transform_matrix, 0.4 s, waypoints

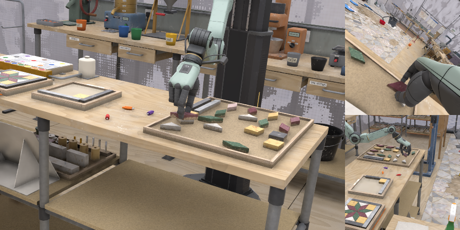R 726 360 83, 3 1 -100, 96 28 3, 16, tips 20 32 148, 20 81 150, 8 54 76, -14 51 68. Base. Camera 1836 1290 535, -71 -63 -31, -68 73 8
matrix: -0.285 0.958 0.028 0.726 0.959 0.284 0.013 0.360 0.004 0.030 -1.000 0.083; gripper: 0.016; thumb: 0.020 0.032 0.148; index: 0.020 0.081 0.150; middle: 0.008 0.054 0.076; ring: -0.014 0.051 0.068
base: 0.000 0.000 0.000

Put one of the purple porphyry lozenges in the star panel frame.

matrix: -0.110 0.994 0.027 0.733 0.994 0.110 0.003 0.243 0.000 0.027 -1.000 0.092; gripper: 0.001; thumb: 0.022 0.052 0.143; index: 0.024 0.062 0.145; middle: 0.008 0.054 0.075; ring: -0.014 0.051 0.067
base: 0.000 0.000 -0.001
